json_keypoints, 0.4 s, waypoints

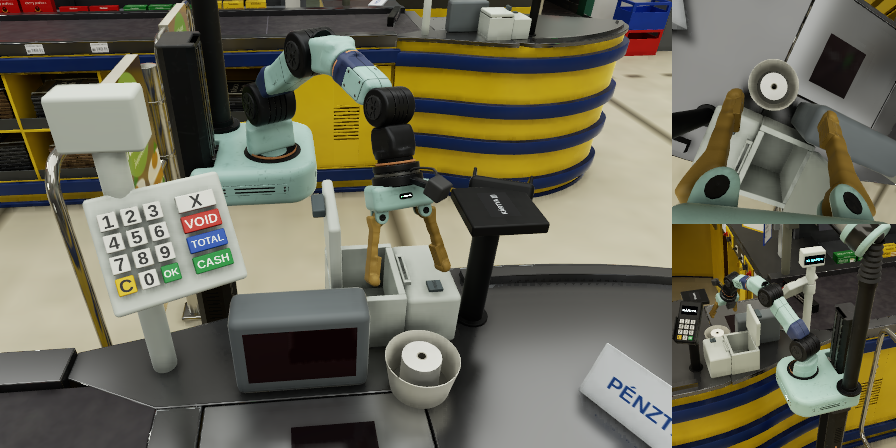R 254 -430 198, 9 -43 -90, -98 -21 0, 90. Camera 103 -988 651, 8 83 -55, 100 -9 0
{"arm": {"points": [243.3, -378.7, 305.9, 308.2, -419.1, 198.3, 200.6, -441.8, 198.1]}}

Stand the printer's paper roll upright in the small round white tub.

{"done": true}
